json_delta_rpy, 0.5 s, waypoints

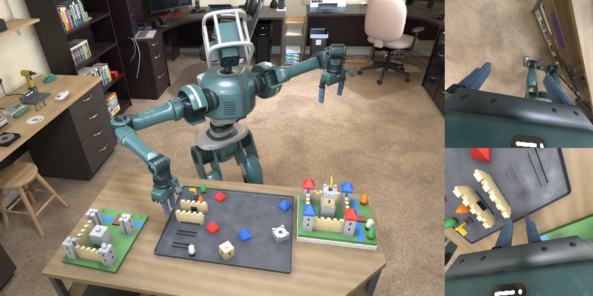R 359 -507 102, 4 3 -100, 48 -88 0, 26. L 358 342 315, 0 0 -100, 0 -100 0, 110. Base. Camera 1262 -794 1006, -71 42 -57, 54 84 -5

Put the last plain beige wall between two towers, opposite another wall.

{"right": {"position": {"x": 25.9, "y": 65.2, "z": -16.3}, "rotation": {"roll": -1.1, "pitch": 2.2, "yaw": 16.0}}, "left": {"position": {"x": 0.0, "y": -0.1, "z": 0.4}, "rotation": {"roll": -0.3, "pitch": 0.2, "yaw": -0.3}}, "base": {"forward": -0.2, "left": 0.1, "turn_left": 0.0}}
